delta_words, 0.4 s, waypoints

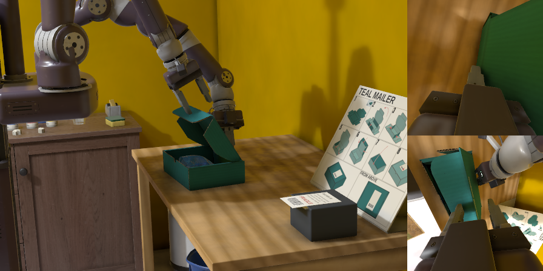R -29 323 1919, 40 90 14, 85 -43 31, 58. L 60 479 1964, 8 91 -41, -94 -7 -34, 0. Base. Camera 1322, -1 21 98, 100 4 0

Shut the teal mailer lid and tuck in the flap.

R left 8 down 41 near 3 tipaway 0 L right 0 open 1 B500500500
